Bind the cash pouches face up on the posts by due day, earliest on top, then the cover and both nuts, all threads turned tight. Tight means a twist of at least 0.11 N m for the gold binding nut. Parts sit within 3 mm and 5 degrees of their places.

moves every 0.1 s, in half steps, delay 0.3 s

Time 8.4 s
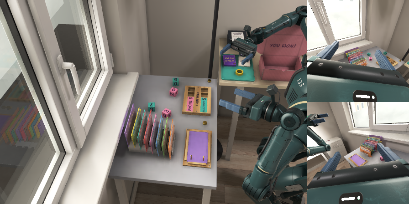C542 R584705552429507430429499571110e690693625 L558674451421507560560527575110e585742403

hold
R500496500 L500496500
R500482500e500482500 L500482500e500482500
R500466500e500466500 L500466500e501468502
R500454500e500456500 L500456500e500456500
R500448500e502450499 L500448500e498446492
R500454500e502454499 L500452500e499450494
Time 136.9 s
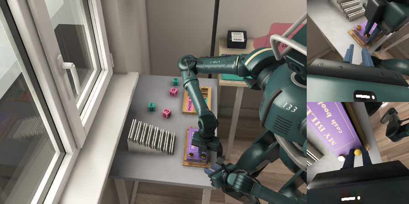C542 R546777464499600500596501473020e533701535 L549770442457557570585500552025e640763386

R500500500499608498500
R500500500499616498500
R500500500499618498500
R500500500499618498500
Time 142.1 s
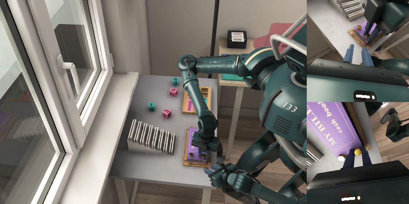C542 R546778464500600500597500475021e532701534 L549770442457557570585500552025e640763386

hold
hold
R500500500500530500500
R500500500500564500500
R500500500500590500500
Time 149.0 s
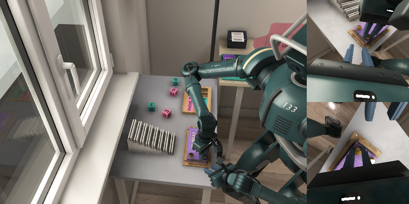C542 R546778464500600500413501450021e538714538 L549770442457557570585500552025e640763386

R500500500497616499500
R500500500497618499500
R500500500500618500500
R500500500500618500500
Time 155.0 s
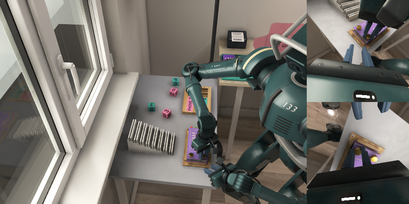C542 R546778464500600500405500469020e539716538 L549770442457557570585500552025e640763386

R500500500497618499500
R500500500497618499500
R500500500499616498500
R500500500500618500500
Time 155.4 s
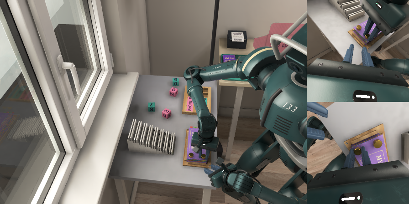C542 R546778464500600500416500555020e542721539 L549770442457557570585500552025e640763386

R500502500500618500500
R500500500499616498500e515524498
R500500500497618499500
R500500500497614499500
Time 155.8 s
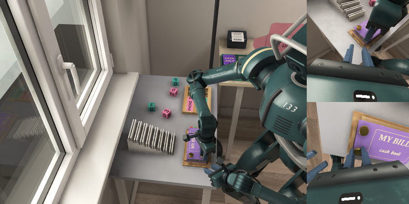C542 R546778464500600500490500599020e546728539 L549770442457557570585500552025e640763386

R498500501499598498500
R498500501500576500500
R500500500500544500500
hold
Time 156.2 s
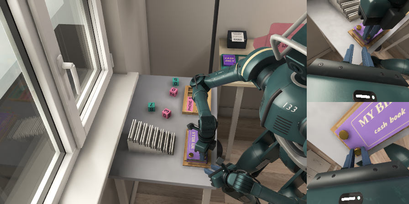C542 R546778464500600500567500575020e550734538 L549770442457557570585500552025e640763386

hold
R500500500500500500510
hold
hold
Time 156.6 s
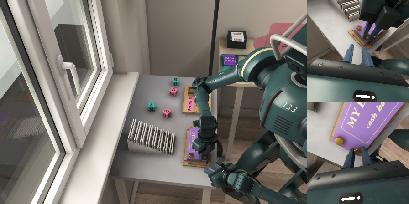C542 R546778464500600500579500561021e551735538 L549770442457557570585500552025e640763386

hold
hold
R500492500 L503494494
R501480502 L507488489
R501458506 L514482480
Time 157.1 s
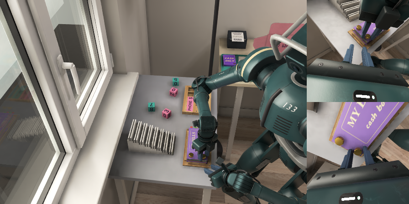C542 R546778464500600500579500561031e551735538 L549770442457557570585500552025e640763386

R501442513500500500519e477468508 L517476474
R503432521e467444519 L520474470
R505430525e467434523 L518474471
R505444520e476444518 L515480478499502498500
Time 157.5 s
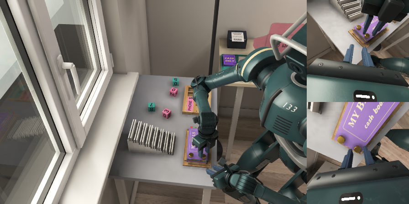C542 R546769465500600500579500561031e548731539 L551766438457557570585500552025e642762382

R503464514e486466512 L510486485
R501484506 L502494492500500500500
hold
R500500500
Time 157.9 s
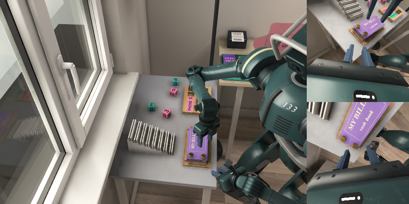C542 R547757470500600500580500561050e543720543 L554762433458558570586500552025e644761378

L500500500
hold
hold
hold
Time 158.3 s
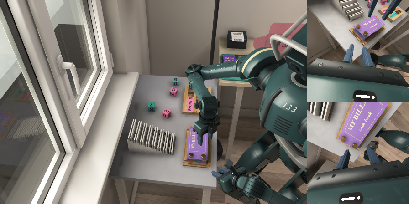C542 R547757470500600500580500561050e543720543 L554761433457557570585500552025e644761378

hold
hold
hold
hold
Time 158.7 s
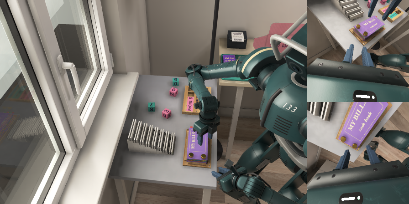C542 R547757470500600500580500561050e543720543 L554761433457557570585500552025e644761378

done
